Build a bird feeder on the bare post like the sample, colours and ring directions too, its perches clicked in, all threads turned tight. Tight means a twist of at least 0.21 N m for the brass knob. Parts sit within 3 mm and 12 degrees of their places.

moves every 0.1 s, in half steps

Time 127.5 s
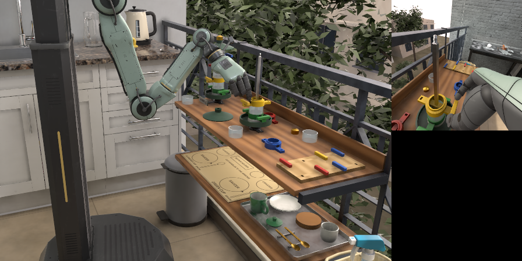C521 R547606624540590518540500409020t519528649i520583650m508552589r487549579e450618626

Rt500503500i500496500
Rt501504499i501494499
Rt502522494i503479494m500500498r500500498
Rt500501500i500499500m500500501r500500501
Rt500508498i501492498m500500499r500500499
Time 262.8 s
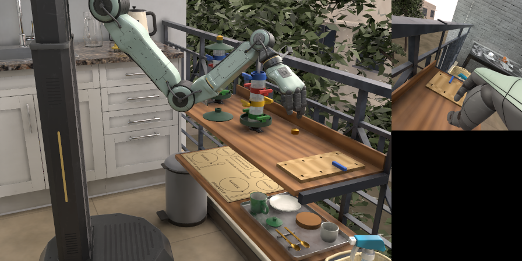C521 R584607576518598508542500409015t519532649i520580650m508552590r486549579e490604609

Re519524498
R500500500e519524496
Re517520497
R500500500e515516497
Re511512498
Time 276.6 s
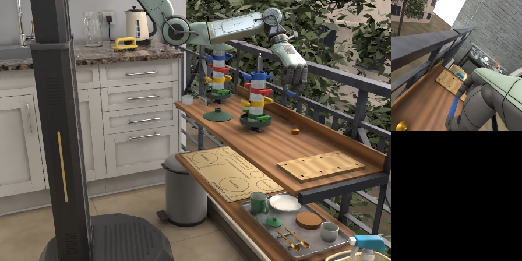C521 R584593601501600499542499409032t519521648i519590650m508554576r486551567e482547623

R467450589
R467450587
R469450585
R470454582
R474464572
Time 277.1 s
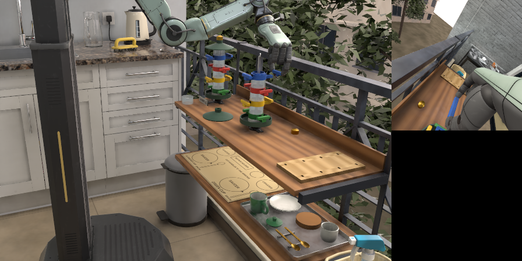C521 R575580624501600499542499409032t519521648i519590650m508554576r486551567e478549632

R479476559
R484494544
R490510528
R496522511
R499524504
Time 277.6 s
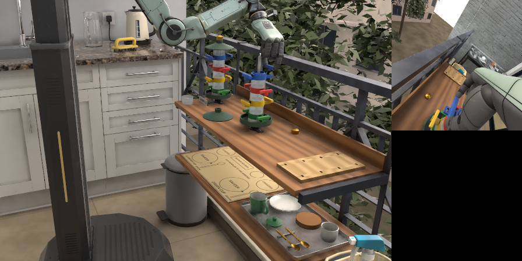C521 R571579634500600499542500409032t519521648i519590650m508554576r486551567e477549637

R500514500
hold
hold
R502502500
R502504500
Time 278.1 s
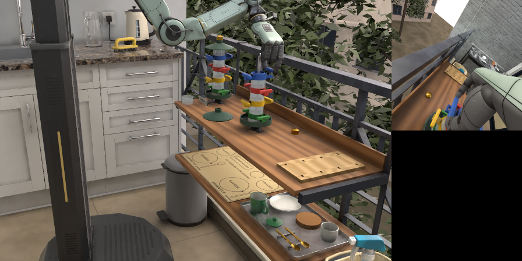C521 R571581635500600500542500409032t519521648i519590650m508554576r486551567e476549636

R502506500
R500506500
R500506500
R500506500
R500508500
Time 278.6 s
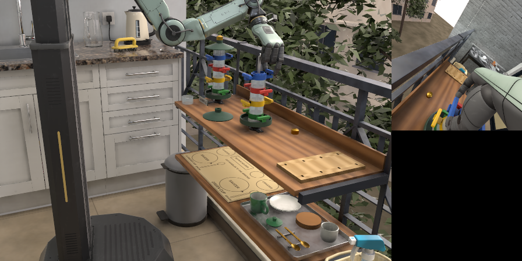C521 R572583635500600500542500409032t519521648i519590650m508554576r486551567e476550636

R500508500
hold
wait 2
Rt500510499i501490499
Rt501500500i500499500
Rt500499500i500501500
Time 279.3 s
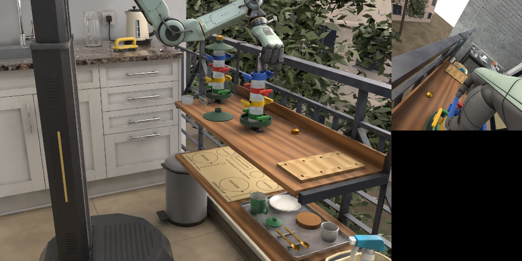C521 R572584635500600500542500409034t519520649i519591650m508554576r486551567e476550636

hold
Rt499500500i500501500
Rt500499500
Rt500495500i500505500m500500501r500500501
Rt501493500i501508500m500499506r500498506
Rt501495500i501506500m500500507r500497508
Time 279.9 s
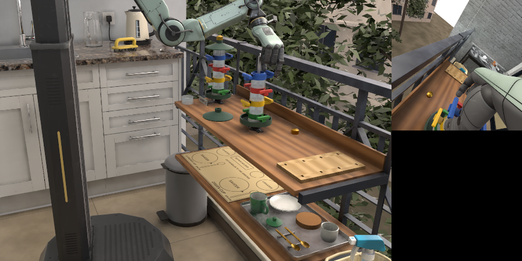C521 R572584635500600500542500409041t519515649i519597650m508553578r486551569e476550636

Rm500500507r500497508
Rm500500507r500499506
Rm500499506r500500504
R498496500
R498486500
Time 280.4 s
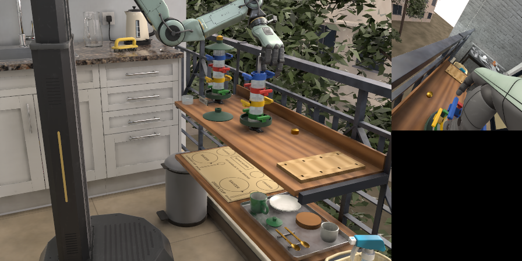C521 R572584635500600500542500409045t520512649i520600650m508552589r486548579e476550636

R498478500r500500501
R498478502
R500486502
hold
Rm500500501
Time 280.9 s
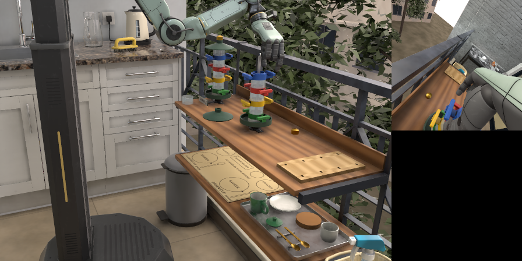C521 R571579635500600500542500409045t520512649i520600650m508552589r486548580e477549637

hold
hold
Rt500504500i500497500
Rt500508500i500493500
Rt500510500i500490500
Rt500511500i500489500
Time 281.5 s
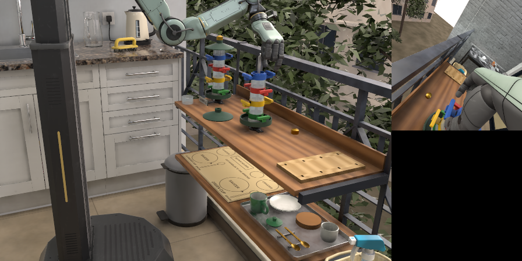C521 R571580635500600500542500409032t520521649i520591650m508552590r486548580e477549637

Rt500510500i500489500
Rt500509500i500493500
Rt500503500i500495500
Rt500503500i500496500
Rt500499500i500499500
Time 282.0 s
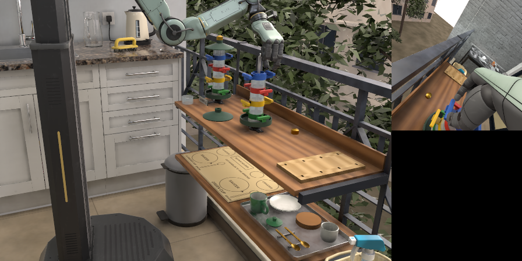C521 R571580635500600500542500409018t520530649i520581650m508552590r486548580e477549637

Rt501513497i502486497m500500498r500500498
Rt500501500i500499500m499500500r501500500
Rt500504499i500496499
Rt499496501i499506501m500500501r500500501
hold
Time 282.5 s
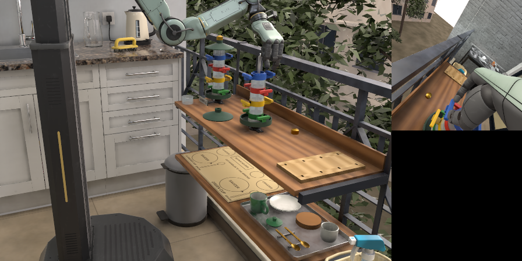C521 R571580635500600500542500409012t520534648i521577649m508552590r487548580e477549637

hold
R500510500
R498520500
R498524498
R500524498
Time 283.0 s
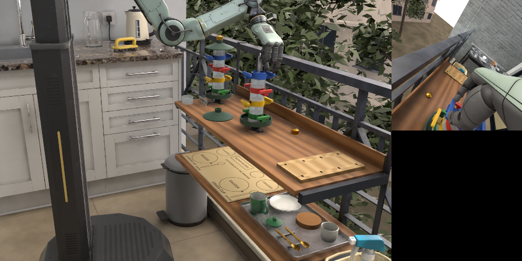C521 R571582635500600500542500409014t519533648i520579650m508552590r487548580e476550636

R498530500
R498536500
R498538500t501502500
Rt501509499i501493499m500500498r500500498
Rt502517496i502485496m500499496r500500496
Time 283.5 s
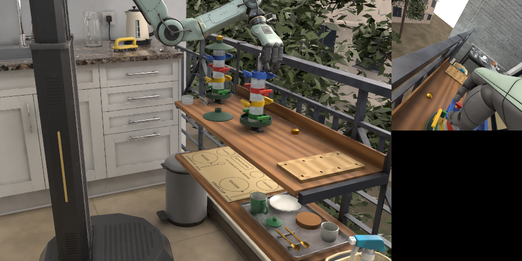C521 R571583635502600500542499409012t519534648i521577649m508553589r487548579e476550636

R498536500t503525493i504477493
Rt503521494i503482494m500500496r500500496
Rt502511498i500498500m500500496r500500497
Rt500486504i497520506m500500503r500500504
R501528486t500483505m500500506
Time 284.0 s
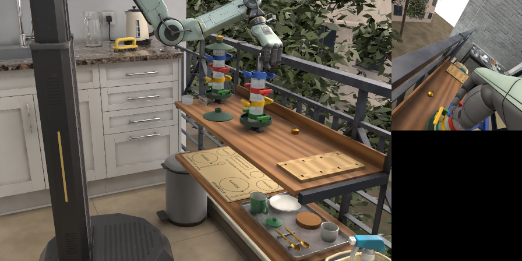C521 R571583635501600501542501409000t520543646i523566646m508552586r487548577e476550636

Rt500481504i497517504r500500505
R497530495t500483504i497516504
R496524501t500480503i497521504
R496518501t500476502i496526503
R496512499t500471501i496531502
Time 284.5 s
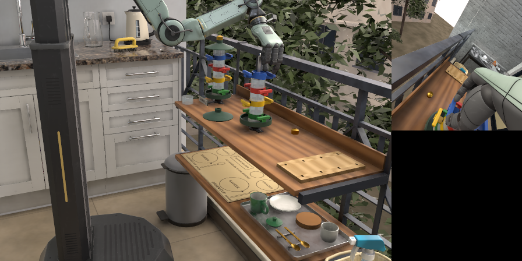C521 R571583635500600500542500409027t520520650i521580649m508552590r487548580e476550636

R498504498t500482499i497532500
R499498496t500497499i498532498
R501488496t500502499i501508499
R500482500t500503500i502493501
R500486502i501488501
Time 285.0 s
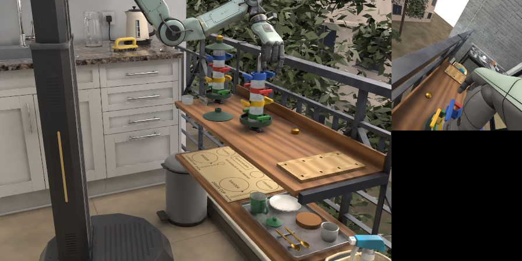C521 R571581634500600500542500409048t520512649i519605650m508552590r487548580e476550636

R500492502t500501500i501491501
Ri500496500
hold
hold
hold
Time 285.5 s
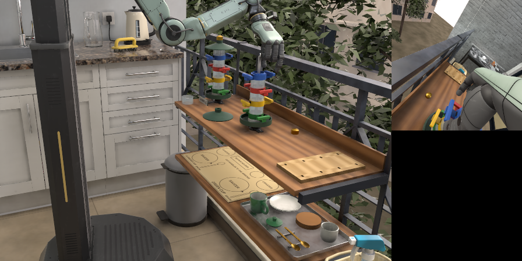C521 R571580635500600500542500409044t520513649i519599650m508552590r487548580e476549636

R500502500
R500512500
R500522500
R500522500
R500518502
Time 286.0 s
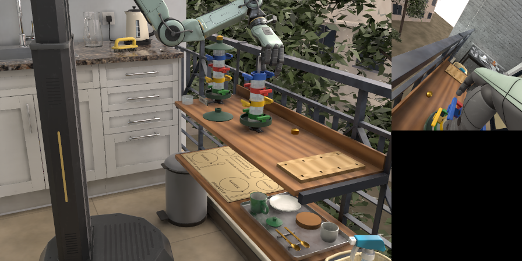C521 R571584635500600500542500409044t520513649i519599650m508552590r487548580e475550636

R497510505
R496504507
R496500507
R496500507
hold
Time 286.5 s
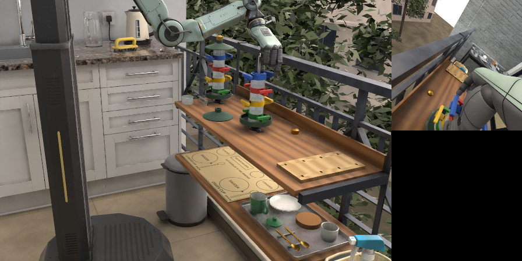C521 R570585637500600500542500409044t520513649i519599650m508552590r487548580e475550637

hold
hold
R501488494
R504474493
R505468497500498500500
R503468505500496500500
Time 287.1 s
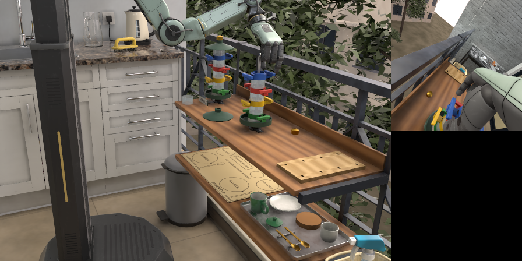C521 R571581636500600500543500410044t520513649i519599650m508552590r487548580e476550637

R503476523500494498500
R503488542503490497500
R495506560503484495500
R484518576503480495500
R466528581504480493500
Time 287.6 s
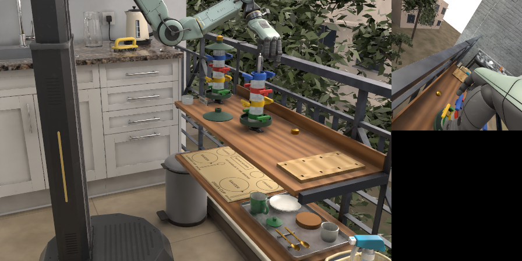C521 R570579649503600502553500416044t520513649i519599650m508552590r487548580e473550640

R451536577506482491500
R438540570508482491500
R431540565508484493500
R424542557508486493500
R421542553508486493500
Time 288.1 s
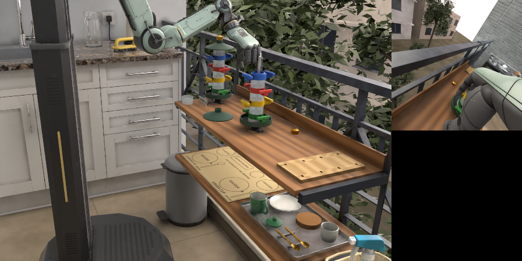C521 R553590668510599508566500425044t520513649i519599650m508552590r487548580e454559639

R418540550507488495500
R416540547507488495500
R417542545507488495500
R415542543507488495500
R417540544507488495500
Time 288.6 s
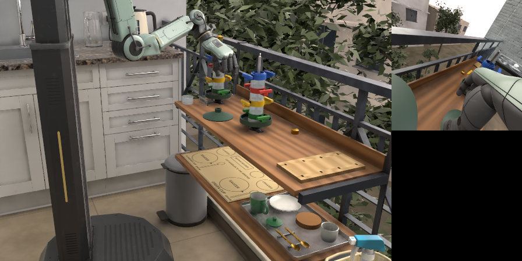C521 R530601682515598516575500433044t520513649i519599650m508552590r487548580e436564631

R417542544507488495500
R419544546507488495500
R418544548507488495500
R420544548509488496500
R424546551509486498500
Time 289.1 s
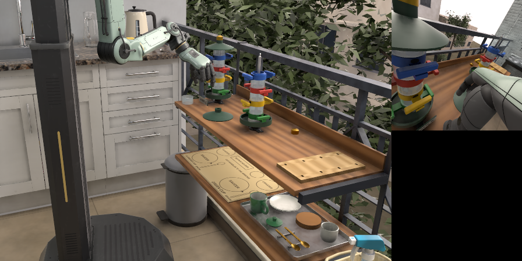C521 R507613695518596524581499442044t520513649i519599650m508552590r487548580e426565622

R426546551509486498500
R428544550509486498500
R435538543507488497500
R447530536504490499500
R462522527504492499500
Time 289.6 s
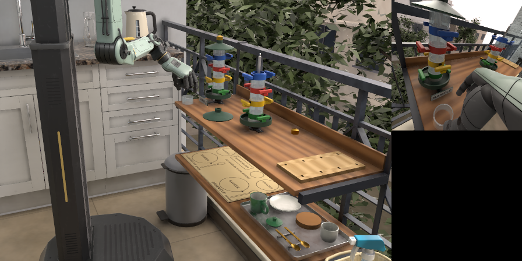C521 R489624707518593531588499452044t520513649i519599650m508552590r487548580e424565619

R472516516504494501500
R486508507
hold
R500500500
hold
R502502500
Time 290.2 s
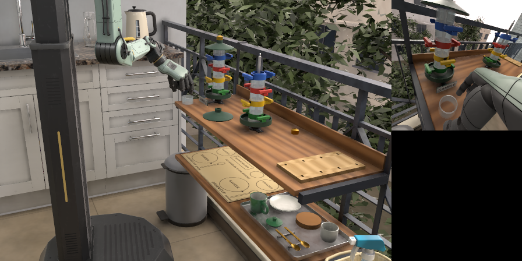C521 R485626710517593533589500454044t520513649i519599650m508552590r487548580e424565619

R513508505
R525514509
R525518509
R521520509
R511526504
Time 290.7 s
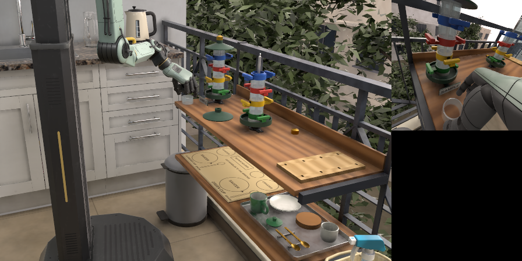C521 R490630712517593533589500454044t520513649i519599650m508552590r487548580e425565622

R504530501
R500528498
R500520500
R500510500
hold
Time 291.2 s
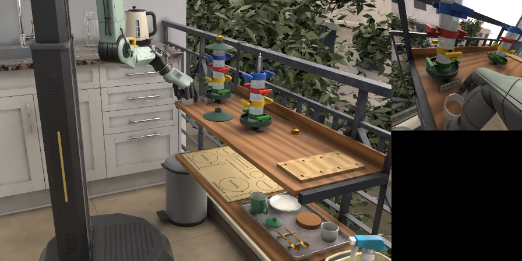C521 R490636712517593533589500454044t520513649i519599650m508552590r487548580e426565624

hold
Rt500502500i500498500
Rt500505500i500495500
Ri500495500
Rt500505500i500495500
Rt500504500i500495500
Rt500504500i500495500
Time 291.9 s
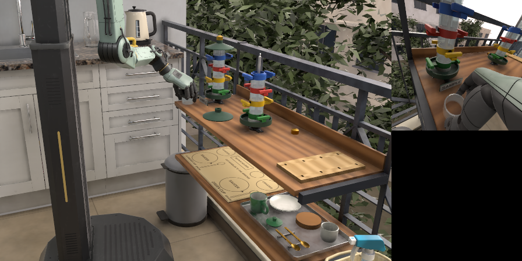C521 R490636712517593533589500454034t520519649i519591650m508552590r487548580e426565624

Rt500504500i500495500
Rt499500500i500499500
Rt500506499i501493499m500500498r500500499
Rt501513498i502487498m500499496r500500496
Rt501518497i502483497
Rm500500496r500500496
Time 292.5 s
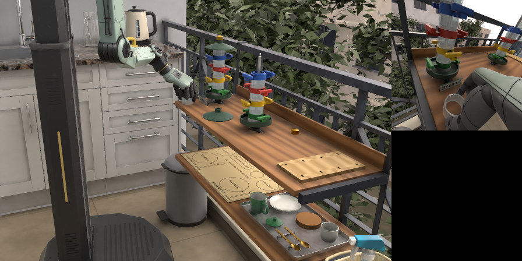C521 R490636712517593533589500454030t519521648i520589650m508551587r487548576e426565624

Rt502518497i502482497m500500496r500500497
Rm500500496r500500497
Rm500500496r500501497
R500498500m500500496r500501497
R500482500
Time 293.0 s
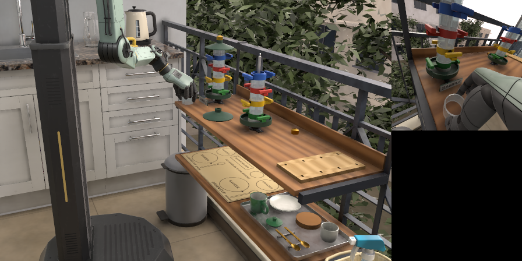C521 R490636712517593533589500454030t520521648i520589650m508552580r487549572e426565624

R500464498m500500497r500501497
R508454491
R520452484500496500500m500501498r500501498
R534446475500492500500
R547440463500490498500m500502499r500502499
